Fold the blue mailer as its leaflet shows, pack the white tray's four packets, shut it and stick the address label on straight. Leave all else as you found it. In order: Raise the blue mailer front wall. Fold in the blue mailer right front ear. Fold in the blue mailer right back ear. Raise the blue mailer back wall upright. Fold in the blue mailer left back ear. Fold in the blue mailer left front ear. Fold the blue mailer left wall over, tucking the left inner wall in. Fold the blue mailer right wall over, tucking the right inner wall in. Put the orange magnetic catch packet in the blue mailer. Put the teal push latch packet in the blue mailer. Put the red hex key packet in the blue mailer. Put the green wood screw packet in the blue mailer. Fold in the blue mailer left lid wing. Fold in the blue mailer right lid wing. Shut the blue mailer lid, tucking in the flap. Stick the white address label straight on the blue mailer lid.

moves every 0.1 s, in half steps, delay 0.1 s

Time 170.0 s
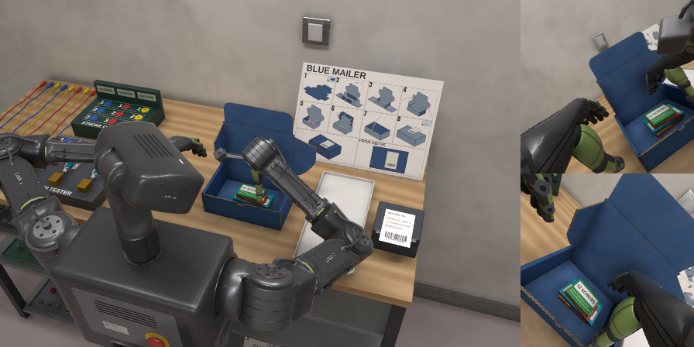C542 R490727489500600500518500598096t515489623i521604625m504604625r488605622l473600605e538714423 L442714496532593518458531415076t515499624i520408625m504407625r488407621l473408608e340676466

R532470489502502518500t500511501i500488501m500488500r500488500l500488505 L522474496504500501500t500487500i501513500m500512500r500512500l500512501
R549458485504504528500t500513501i500488500m500488500r500489500l500488503e542496463 L534462496507498504500t500488500i500512500m500512500r500512500l500513500
R556450483506504535500t500511500i500491499m500488500r500488500l499489500 L545454495509498505500t500499500i500501500m500501500l500503500
R560444482506504535500t500511500i500490500m500488500r500488500 L551448495509500505500t500492500i500504500m500502500r500506500l500502500
R560446482506504535500t500511500i500489500m500488500r500488500 L549448496510500504500t500498500i500505500m500505500r500504500e556462524
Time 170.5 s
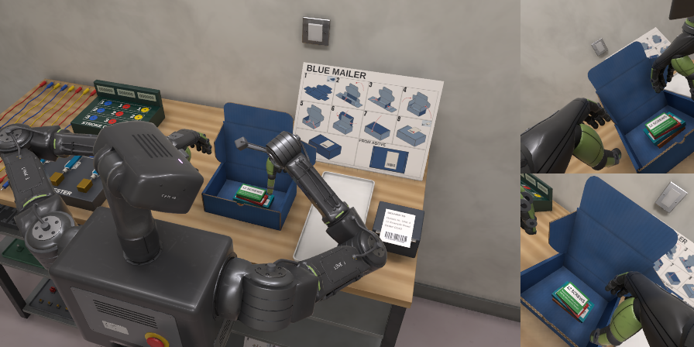C542 R500717487478597504520501598068t515505625i521588625m504588625r488589622l473581611e548714413 L450706496529593523457534416053t515487624i521420625m504419626r488421621l473421609e351670472

R559446483505504537500t500510500i500488500m500488500r500488500l500492499 L548446495510500504500t500496500i500505500m500505500e558458520
R559446483505504537500t500510500i500488500m500488500r500488500l500495500 L549446496509500505500t500496500m500502500e560458517
R557446482506506535500t500509500i500495500m500495500r500493500l500494500 L549448496509500505500t501484497i500507499m500503499
R556448483506506535500t500509500i500494500m500495500r500495500 L549448496510500504500t500495500i500503500
R556448486506504535500t500503499i500496499r500497500 L547446496510500504500t500503500i500499500m500501500
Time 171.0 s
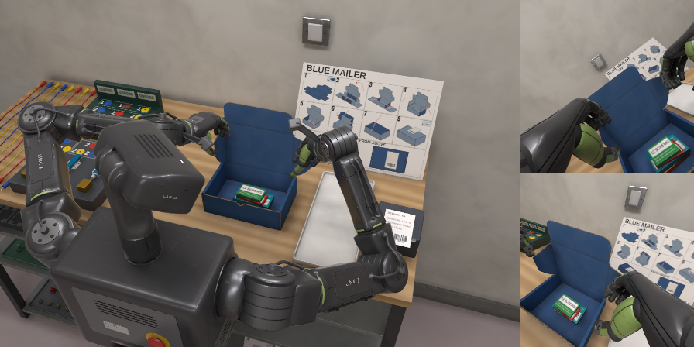C542 R515702483447584511524503597037t515520625i521573626m504572626r488572622l472573609e555714402 L464692496524592531456539419033t515474623i521428625m504425625r488424621l473422609e367659476

R554452495506504532500t501512497i500490498m500493499 L548448498509498502500
R546464520503502524500t500505499i500497499m500499499 L550454502509500502500
R538478551501502514500t501512498i500495499m500498499 L550460508509500502500
R526490578500500506500t500496501i500504501m500502500 L553466516e555480499
R514502586 L555476523503500500500e555486499
